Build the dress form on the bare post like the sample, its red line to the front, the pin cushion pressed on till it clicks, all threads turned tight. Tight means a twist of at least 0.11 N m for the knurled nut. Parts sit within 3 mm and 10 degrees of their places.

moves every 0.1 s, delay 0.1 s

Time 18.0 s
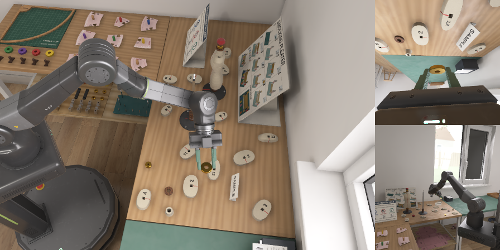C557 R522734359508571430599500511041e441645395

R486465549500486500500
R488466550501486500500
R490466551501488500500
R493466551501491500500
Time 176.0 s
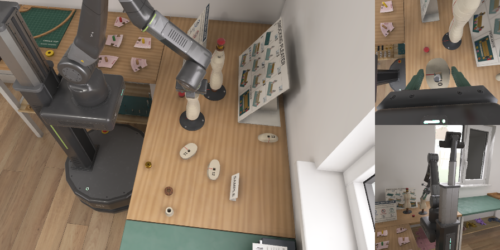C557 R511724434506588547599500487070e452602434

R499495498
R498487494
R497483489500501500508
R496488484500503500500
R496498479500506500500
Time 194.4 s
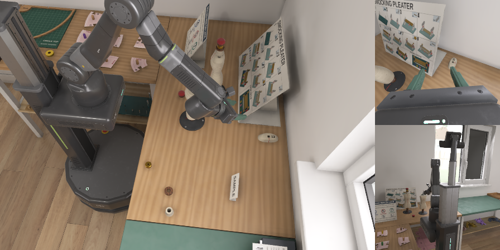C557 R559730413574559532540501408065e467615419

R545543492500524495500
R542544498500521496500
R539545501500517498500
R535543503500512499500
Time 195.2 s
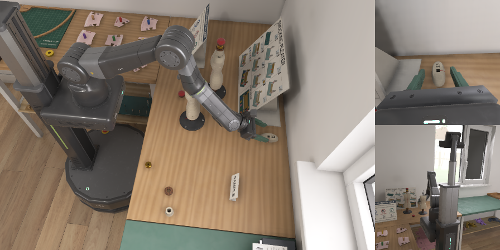C557 R591765409585553497496500400065e495650415

R501503501
hold
hold
R504505500
R508511500
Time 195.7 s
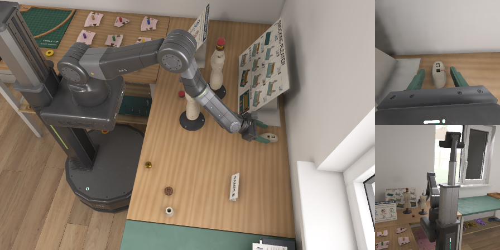C557 R592767410585553497497500400065e496653415

R507512500
R505507500
R501503500
hold
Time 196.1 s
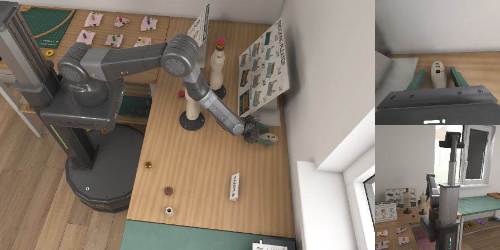C557 R596771409585553497497500400065e499658415

R499499501500501500500
R500499501500501500466
hold
hold
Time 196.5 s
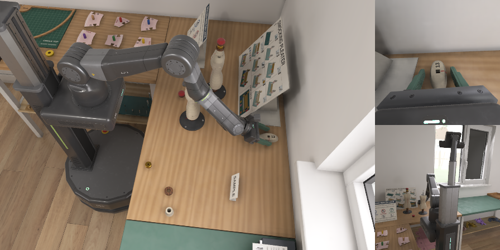C557 R596771409585553497496500400065e499658415

hold
hold
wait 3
R499495500
R499491500
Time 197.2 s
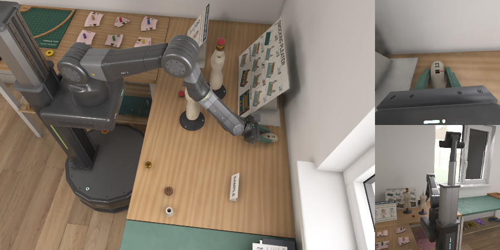C557 R596772409585553497496500400042e499659415

R499486501
R499485501
R499490501
hold
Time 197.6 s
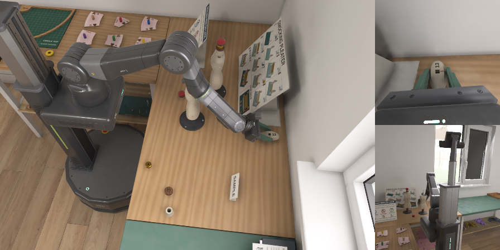C557 R596766409585553497496500400042e497654416

hold
R499499500
R499498500
R497492500500498500500
R494486501500496500500
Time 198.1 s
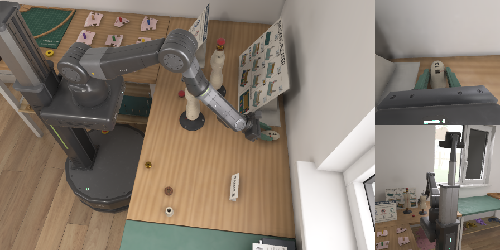C557 R596766409585553497496500400042e497654416

R488483502500492500500
R482484503500488501500
R472479504500480502500
R462475505499473502500
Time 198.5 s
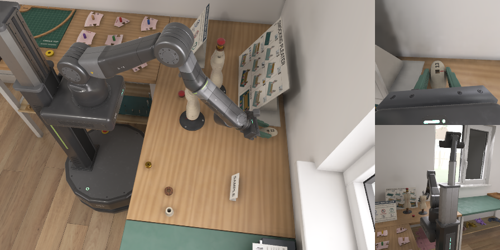C557 R591759410584553507508500400042e494647416

R454473505499468503500
R451474505499466504500
R449475504498465504500
R449476504497465503500
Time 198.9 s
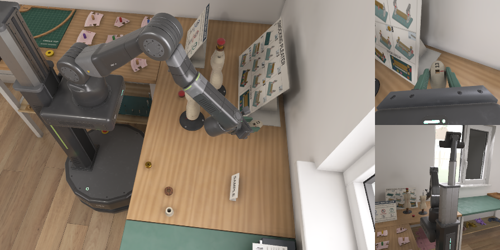C557 R573748412571557542550500414042e484636411

R449478502497464503500
R449479501497464502500
R449481499497464502500
R450483499496464502500
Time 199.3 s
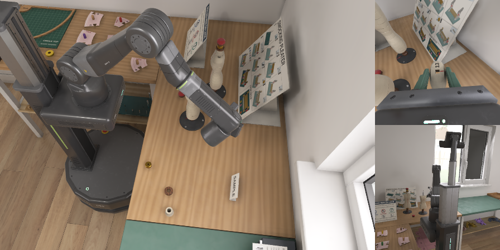C557 R551739413539562568587500451042e478630408

R451484498496465501500
R452484497496465500500
R454485497496464500500
R456485497496464499500
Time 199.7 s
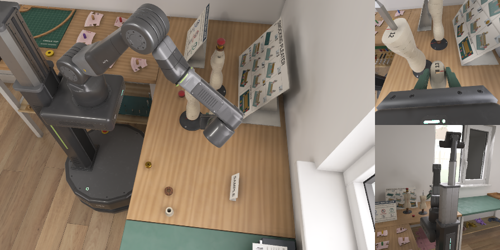C557 R529732411499567574600500501042e476627409

R459484498497464499500
R461482499498464499500
R464480501499464499500
R467477502500464499500
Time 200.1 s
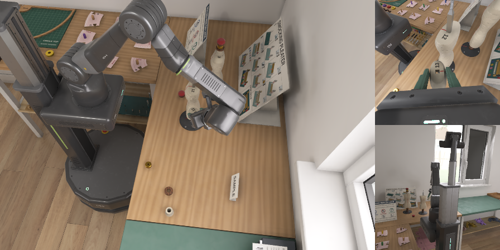C557 R511725409464571560586500551042e474623415

R472474504500464500500
R476471506501464501500
R481469509502464502500
R485467511501465503500
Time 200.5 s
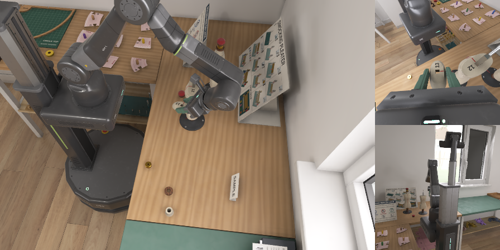C557 R499714410438571533548500588042e470616426

R489467512501465504500
R493467513501465505500
R498469514500465505500
R501472515499466505500
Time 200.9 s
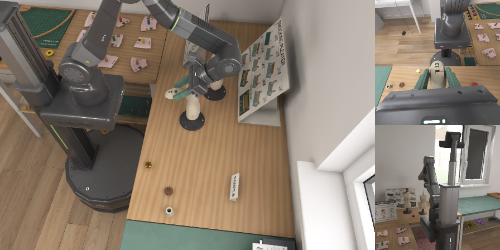C557 R494700415426567497496500600042e464609440

R505477514498466505500
R509483514498466505500
R512489514498466504500
R514494514497466503500
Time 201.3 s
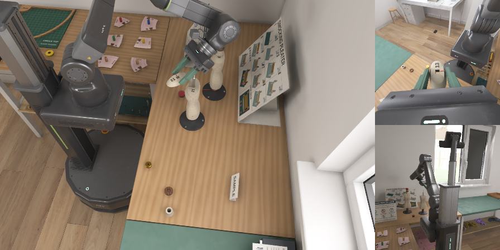C557 R497690421433561458446500584042e458605452

R517500513497466502500
R519504513497466502500
R519506513497469501500
R517507512497473501500
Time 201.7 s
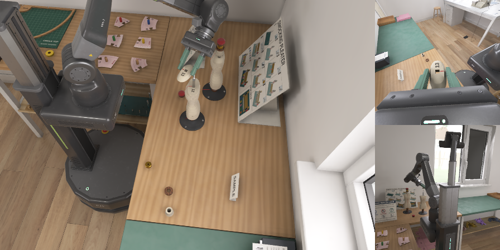C557 R505690428461556427411500546042e453604461

R513506509498479500500
R509505506499485500500
R504502502500492500500
R501500500
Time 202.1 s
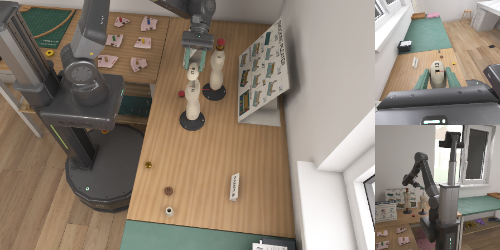C557 R511692432487553416401500515042e451603465

hold
R499500500
hold
hold
R499499498
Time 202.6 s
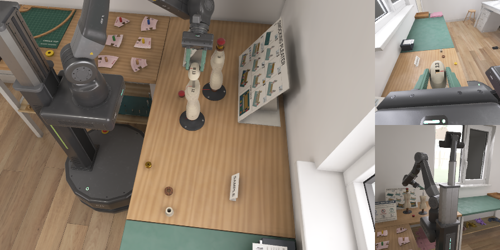C557 R512693432489553416401500513042e450603466

hold
R498500498
hold
hold
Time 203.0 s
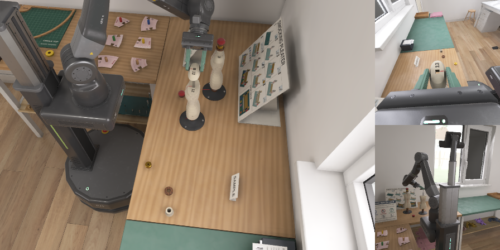C557 R511693432489553416401500513042e450603465

hold
R499502499
R499505499
R499509500
R499512500
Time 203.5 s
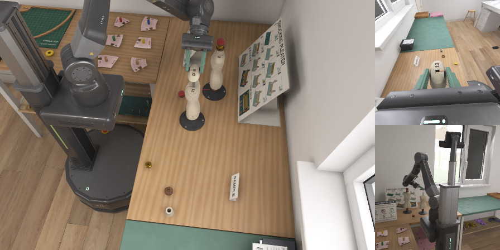C557 R511694432489553416401500513042e451603466

R499514499
R499515499
R499515500
R499516500
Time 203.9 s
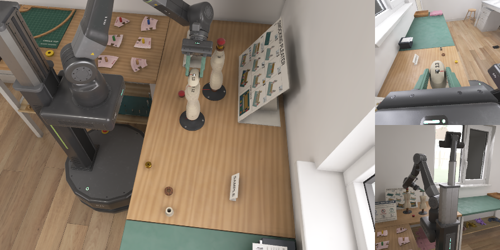C557 R511701432489553416401500513042e455605467

R499520499
R499524500
R499520500
R499514500
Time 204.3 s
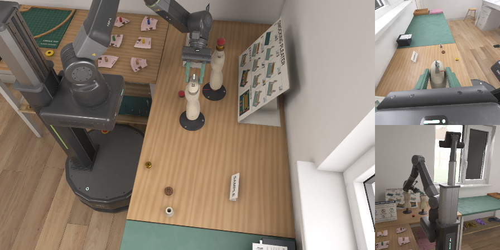C557 R511710432489553416401500513042e460609469

R499507500
hold
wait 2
R499499500500500500514
hold
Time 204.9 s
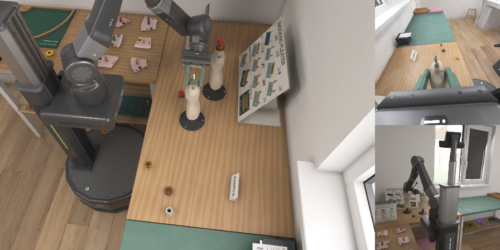C557 R512713432489553416401500513042e462611470

hold
hold
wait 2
R499496504
R500490514
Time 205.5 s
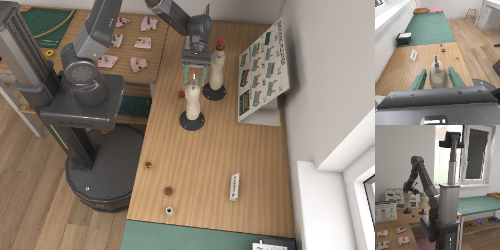C557 R512713432489553416401500513056e462611470

R500486512503501499500
R498487498509503498500
R495489478516505497500
R492491461522507496500
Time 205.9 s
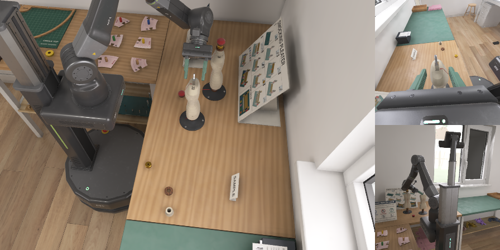C557 R512708435488558419401500515056e458608469

R490497450526508495495
R490504445527508494500
R489512444527507493500
R489518445525506492500
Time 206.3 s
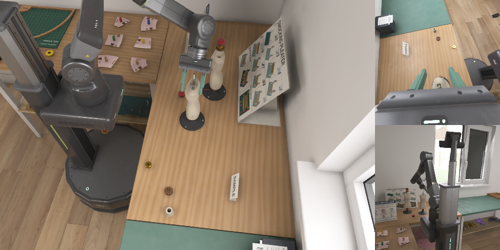C557 R508707415486584448403500526056e447599451

R488522446523507492500
R488525447522508492500
R489526448521510491500
R488526448520512491500
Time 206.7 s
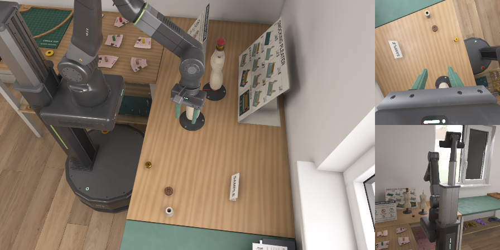C557 R503717391493598483407500537051e446599434

R487526448520512490500
R487526448519512489500
R487526448517511489500
R487528449516509489500
